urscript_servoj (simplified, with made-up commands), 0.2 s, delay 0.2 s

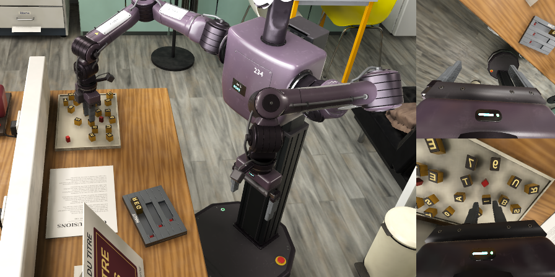R joints 108 76 -123 90 -75 4 109, 437 -478 875, 0 0 -100, 9 100 0, 31. L joints 157 45 -147 101 -82 40 126, 456 331 1127, 0 0 -100, 0 -100 0, 110. Torso joints 715. Base. Camera 1175 827 2029, -56 -52 -64, -74 67 10
right: servoj([1.8848, 1.3244, -2.1399, 1.5731, -1.3045, 0.0737, 1.8999])
right: rq_move(183)
left: servoj([2.7328, 0.7843, -2.5594, 1.7673, -1.4357, 0.6950, 2.2071])
left: rq_move(0)
set_torso([0.715])
set_base([0.000, 0.000, 0.0000])

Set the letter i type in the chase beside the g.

right: servoj([1.8844, 1.3239, -2.1372, 1.5795, -1.3062, 0.0720, 1.9060])
set_base([0.000, 0.000, 0.0001])
